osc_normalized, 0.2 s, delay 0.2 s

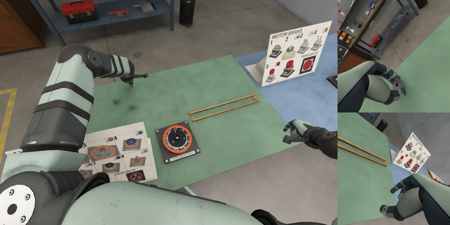R 421 -382 172, 1 0 -100, 98 -18 1, 20, tips 12 16 104, 13 62 105, 5 36 62, -8 34 55. L 631 340 55, 0 0 -100, -80 -60 0, 18, tips 13 -24 104, 20 -55 106, 6 -55 105, -8 -34 51. Base. Head 12 60. Camera 121 13 715, 49 10 -87, 21 -98 0

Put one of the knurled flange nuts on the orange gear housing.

[0.000, 0.000, 0.000, 0.000, 0.000, 0.000, 0.49, 0.000, 0.000, 0.000, 0.000, 0.000, 0.000, 0.000, 0.000, 0.000, 0.000, 0.000, 0.000, 0.000, 0.002, 0.105, 0.000, 0.000, 0.000, 0.91, 0.000, 0.000, 0.000, 0.000, 0.000, 0.000, 0.000, 0.000, 0.000, 0.000, -0.003, -0.006, 0.000, 0.000, 0.000, 0.000, 0.000]
